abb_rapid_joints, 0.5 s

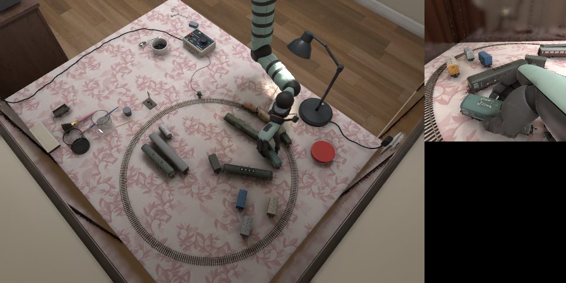R joints -15 4 96 59 -40 37, 524 -62 38, 61 9 -79, 27 -96 10, 29, tips 15 23 124, 22 68 126, 5 68 125, -13 67 122, -32 65 110. Torso joints 325. Base. Camera 1005 -452 1191, -46 12 -88, 23 97 1
MoveAbsJ [-14.7,3.9,96.0,58.9,-40.2,37.2], vmax, fine, tool0;
g_MoveTo 29.4;
Set_thumb [14.8,23.4,124.3];
Set_index [22.3,68.0,125.8];
Set_middle [5.0,67.6,125.4];
Set_ring [-12.5,66.6,121.7];
Set_little [-31.7,64.6,109.7];
Set_torso [325.1];
Set_base [0.0,0.0,0.0];

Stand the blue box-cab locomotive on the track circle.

MoveAbsJ [-12.5,7.6,103.1,64.3,-46.0,25.0], vmax, fine, tool0;
g_MoveTo 14.4;
Set_thumb [16.0,39.8,120.4];
Set_index [21.4,58.7,123.8];
Set_middle [5.0,63.6,124.4];
Set_ring [-12.6,64.6,121.5];
Set_little [-32.7,64.1,109.1];
